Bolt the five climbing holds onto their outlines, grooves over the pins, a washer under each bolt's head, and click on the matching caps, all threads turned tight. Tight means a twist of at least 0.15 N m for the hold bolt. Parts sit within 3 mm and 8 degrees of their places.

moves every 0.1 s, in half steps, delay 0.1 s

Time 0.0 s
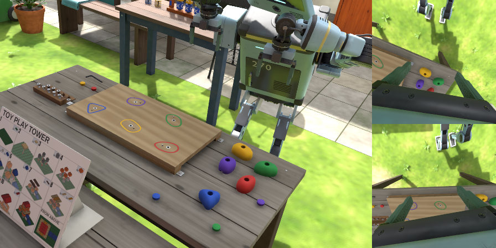C533 R535648637500600500591500458110e505590708 L600652580500600499591500458110e675611566

hold
B501499499
B503496497
B507491493
B511486490
B514482486
B517478483
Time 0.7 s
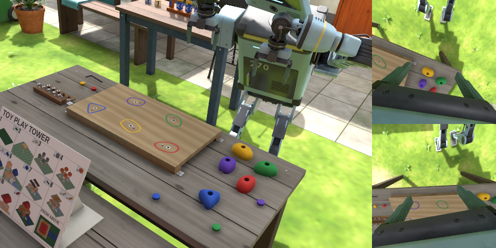C533 R529647638500600500590500456110e500590710 L593652580500600499590500456110e665611563

B520475480
B522471478
B524468476
B526466474
B528464473
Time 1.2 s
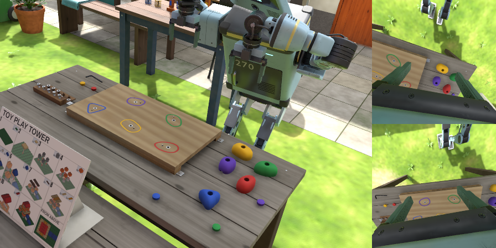C533 R507647643500600500586500449110e483590718 L566652580500600499586500448110e635611557

B529462471
B530461470
B530461470
B530461471
B529462471
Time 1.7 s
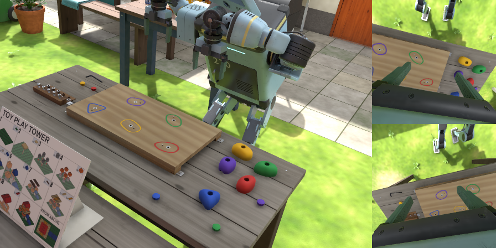C533 R480648650500600500581500441110e466590726 L533652582500600499580500440110e603611553

B528463471
B527464472
B526466474
B524469477
B522473479
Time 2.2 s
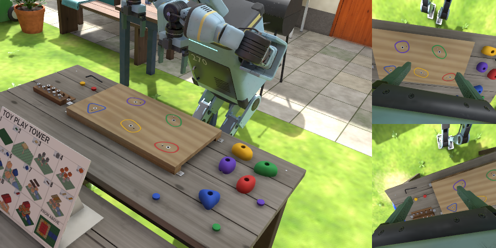C533 R451648663500600500574500432110e444590741 L495652589500600499573499432110e559611552

B519476481
B516480484
B513483488
B509488491
B506492494
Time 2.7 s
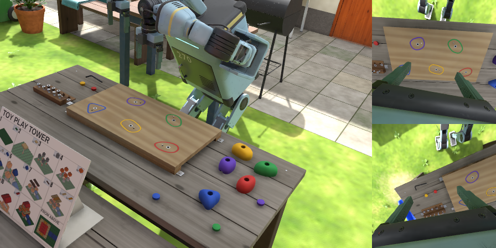C533 R436648671500600500569500428110e434590748 L476652594500600499569499427110e539611553

hold
hold
hold
R500504500 L500504500e492522495
R498518501e506508498 L498520501e475568486
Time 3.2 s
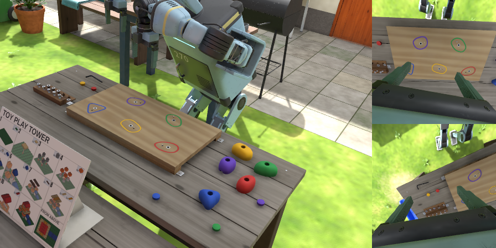C533 R435647672500600500569500427110e434590749 L474652595500600499568500427110e537611553

R497536499e509518496 L497538499e466606483
R499542498e507528497 L499542498e463614487
R502536499e506532500 L502534499e467598493
R503520501e507522502 L501520502e472574500
Re507508502 Le480544504
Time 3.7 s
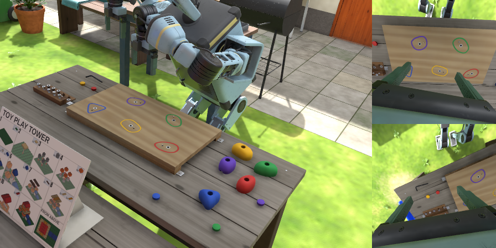C533 R434657671500600500569500427110e435597749 L474661595500600500568500427110e528638550

L500500500
hold
hold
hold
hold
R497500503
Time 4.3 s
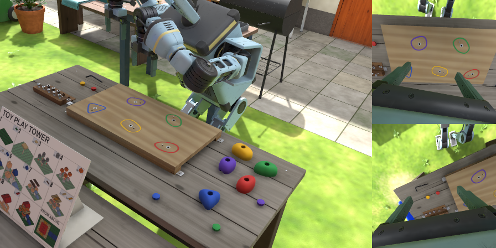C533 R434657671500600500569500427110e436596749 L474661595500600499568500427110e527640551

R493498505498502501500
R488496507496504501500
R483494511496506501500e505508519
R478492515496508500500e508510525
R473490519494510500500e507514529
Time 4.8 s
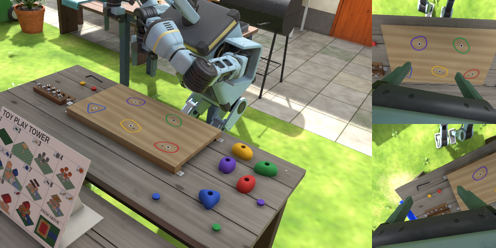C533 R431656674499600498566499425110e436598751 L474661595500600499568500427110e527640551

R468490523492512501500e507520534
R465492526492512501500e506524536
R463494532491512499500e506530538
R462494534491514499500e505534541
R460496535489514500500e505540541
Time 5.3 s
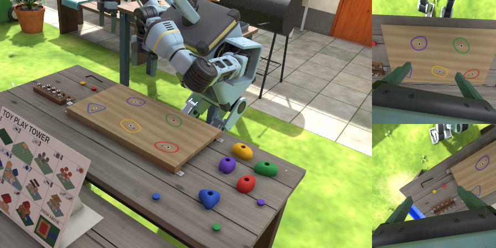C533 R423653680499599490558492419110e438604761 L474661595500600499568500427110e527640551

R458500536489514498500e503544540
R459506538488514496500e502548538
R461510537490512495500e499552535
R462516534490510495500e495558530
R462520530489508494500e490560525
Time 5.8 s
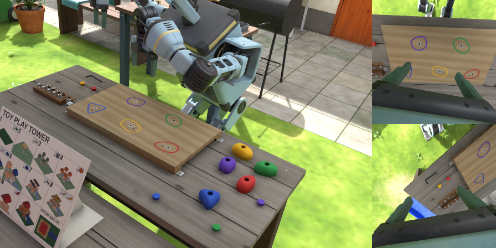C533 R411655691500598478546480413110e438620773 L474661595500600499568500427110e527640551

R465524526491508493500e486562520
R467530519491506493500e482566514
R468534512493502492500e479564506
R470536505495500491500e476558499 L500500500
R473536498495498491500e470558490
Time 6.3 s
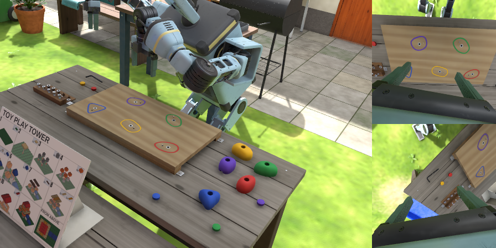C533 R402663696507595470541470414110e433637776 L474661595500600499568500427110e527640551

R476536488497496493500e465556481
R479536480498492494500e463552476
R482534475500490496500e463544471
R482530470503490497500
R484528465504490499500
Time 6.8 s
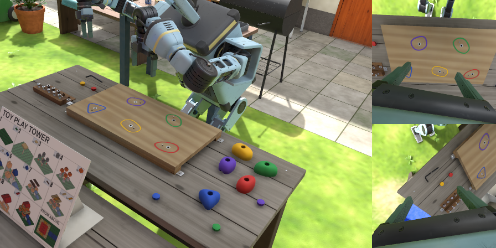C533 R396672690514594469545466417110e424650769 L474661595500600499568500427110e527640551

R487522462506488500500
R487516462507486502500
R487514462508486503500e465510454
R490510463511488506500
R490504463512488508500e474480461
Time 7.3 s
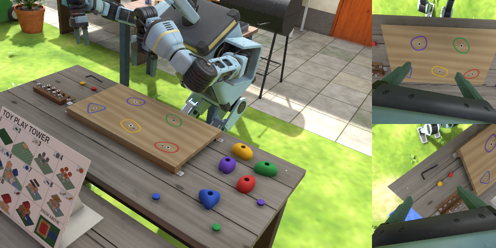C533 R393676682516596476554471421110e415656759 L473661595500600499568500427110e527640551

R491502465512488508500
R489496472512490508500
R490498474512490508500
R489494477511492511500
R490492480511494511500
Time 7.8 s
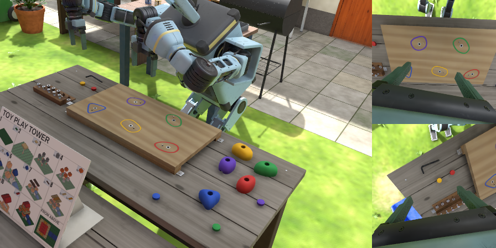C533 R390676673509599489564486425110e407654744 L474661595500600499568500427110e527640551

R492490484510494509500
R493490488510496509500
R494490490509496507500
R495492491507496506500
R493494494504498505500
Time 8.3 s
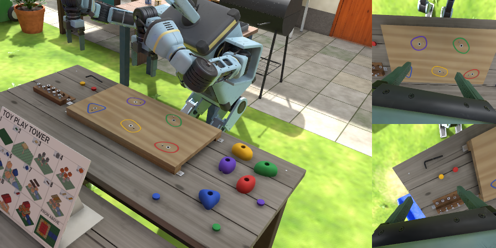C533 R388673669502600498568497427110e405653737 L474661595500600499568500427110e527640551

R496496495504500505500
hold
R500498500
hold
hold
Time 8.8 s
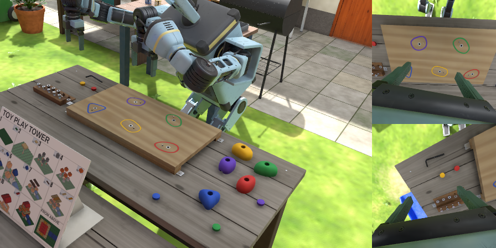C533 R387672669500600500568500427110e404651736 L474661595500600499568500427110e527640551

hold
Re501490504 L537516468500540500471e557488471
L573532439500580500500e604494449
L593538425500598500500e613524448
R501500497500498500500 L592538428500600500500e606548459
L585538431500596500500
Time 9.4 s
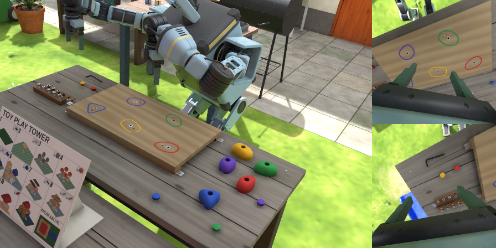C533 R388672669500600500568500427110e405650736 L488667583499600499519499402081e549644540

L581534432500592500500
L581534432500590500500
L580534435498588501500
L577534438497586499500
L573532439497584499500e603518511
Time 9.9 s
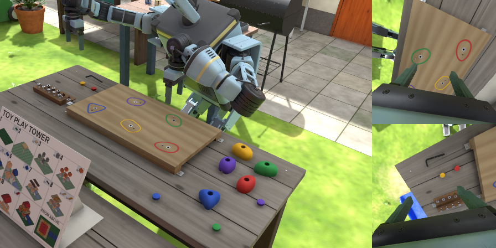C533 R387672669500600500569500427110e405650736 L508676566499600500446499416081e572653537

L571530440499582498500e603508518
L571530440500580500500
L572530442500580500500
L572530442498580501500
L570530443498580501500
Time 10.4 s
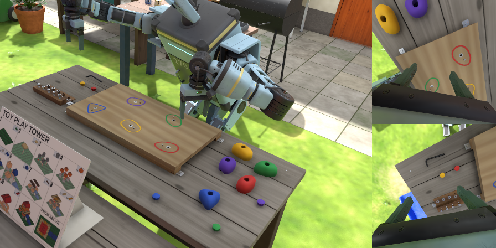C533 R387672669500600500569500427110e405650736 L527684550499600500403499475081e600656542

L570530443498580501500
L573534439498580501500
L576542436498576501500
L579554433497564499500
L576568436499542498500
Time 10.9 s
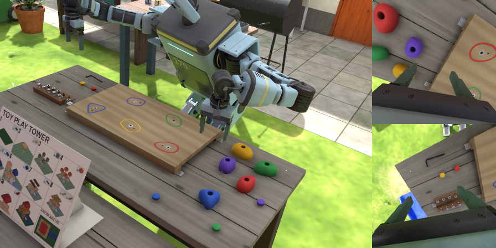C533 R387672669500600500569500427110e405650736 L549695532499600500413499550081e624651556

L565568447500520500500
L536542471
L512512491498502501500
L500500500
R500500500
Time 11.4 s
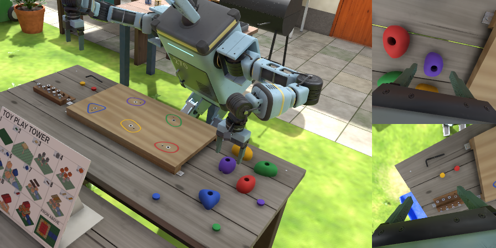C533 R387672669500600500568500427110e405650736 L560706523499600500421499562081e628649560

L500508500
L501532502499498498500
L501552502499496498500
L501554502
L502542499
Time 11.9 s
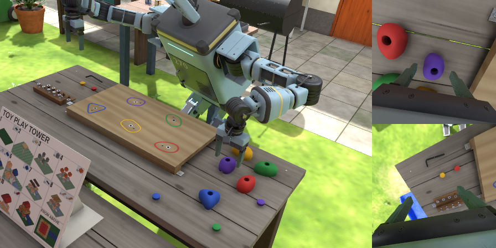C533 R387672669500600500569500427110e405650736 L560712523500600499421501561081e628649560

L500522500
L500506500500500500466
hold
hold
hold
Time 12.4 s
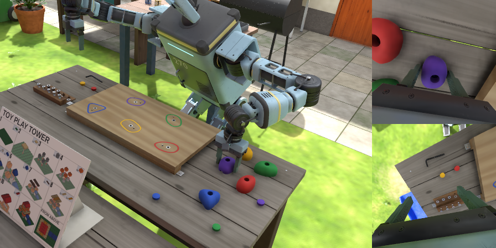C533 R387672669500600500569500427110e405650736 L560718523500600499420501560056e628650559

hold
hold
L500484500
L500436500
L495394504500496500500
L482392515500490500500
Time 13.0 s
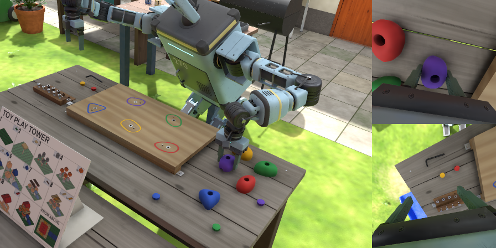C533 R387672668500600500569500427110e405650736 L560709523500600499420500560056e628648560

L461418532502480499500
L433456554502464499500
L412484571500450500500
L400498580500446500500e427538445
L398500580502444499500e414538444
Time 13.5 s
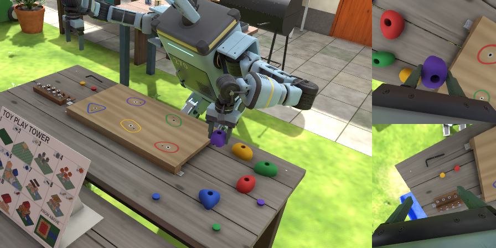C533 R387672669500600500569500427110e405650736 L545694536500600499406500533056e617655550

L398500580502444499500e397536446
L399500582500444500500e384534451
L399500582500442500500e376528458
L399500582501442502500e374504468
L398500580503444501500e377482477
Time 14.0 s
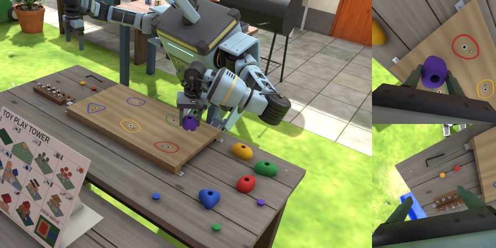C533 R387673669500600500569500427110e405650736 L517695558500600499402500483056e585662539

L398498580503444501500e375468487
L399498582500442500500e370474497
L401500582500442500500e365486512
L398500580501444502500e369476523
L398500580501444502500e379468530
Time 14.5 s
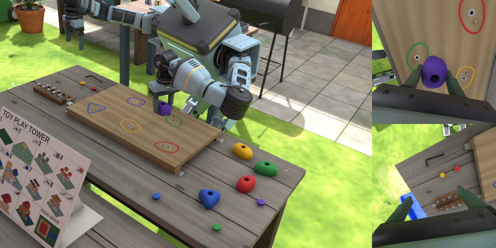C533 R387672669500600500568500427110e405650736 L490695580500600499423500436056e550655540

L398498580501444502500e379474543
L398498580501444502500e385488551
L398498580501444502500e387492563
L412498571500450500500e404494563
L449498541501470502500e450494537
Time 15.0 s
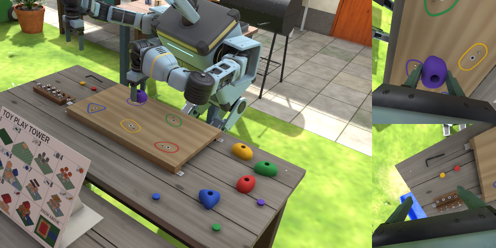C533 R387672669500600500569500427110e405650736 L464694602500600499464499407056e520651554

L484500513
hold
hold
hold
hold
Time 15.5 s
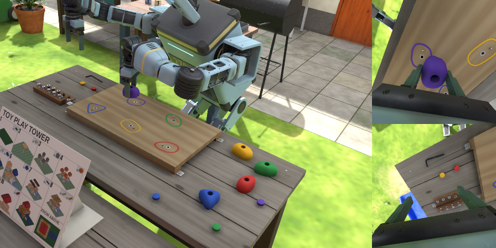C533 R387672669500600500569500427110e405650736 L460695605499600499472499404056e518651556

L499500498
L497500499
hold
hold
hold
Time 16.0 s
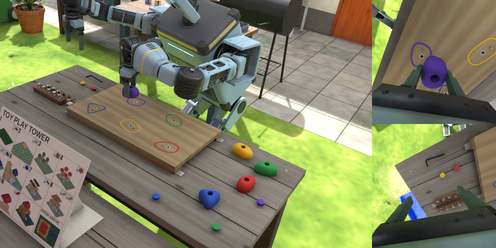C533 R387672669500600500569500427110e405650736 L459695605499600499472499404056e518651556

L513522527
L524544551
L524552551
L516548535
L508540520
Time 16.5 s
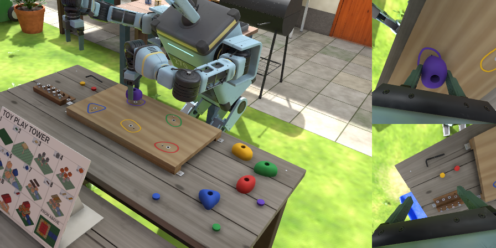C533 R387672669500600500568500427110e405650736 L463703614499600499472499404056e516657558

L503530507
L500516500
hold
hold
hold
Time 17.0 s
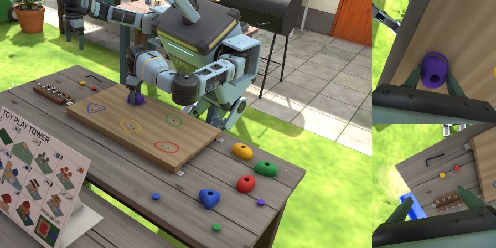C533 R387672669500600500569500427110e405650736 L464708615499600499472499404056e516659558

L502500499
L504498499
hold
L501500497500500500521
L500500500
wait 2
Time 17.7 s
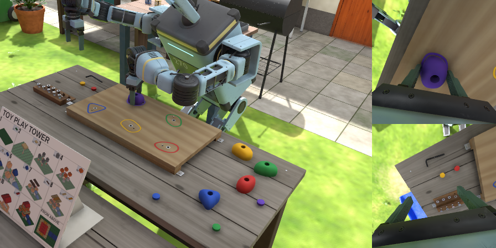C533 R387672669500600500569500427110e405650736 L464708615499600499472499404076e516659558

L500492500
L500460500
L505428496e501454497
L527432481
L554456462499500498503
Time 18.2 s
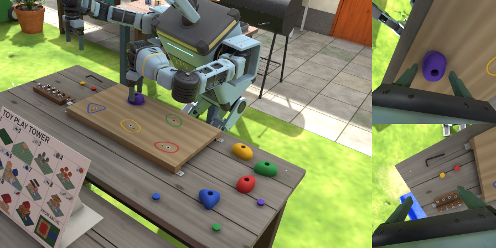C533 R387672669500600500569500427110e405650736 L465698615499600499472499404077e518652556

L581480443
L594494433
L602500430
L602500430e622502448
L602502430e630500458
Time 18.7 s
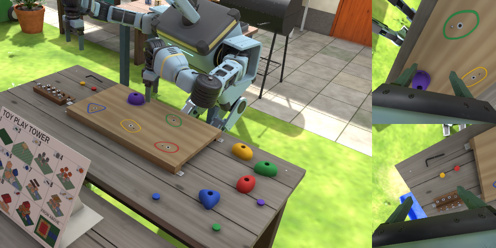C533 R387672669500600500569500427110e405650736 L488694598499600499472499404080e543652542

L601502428
L601500428
L602500430
L600500431
L600502431
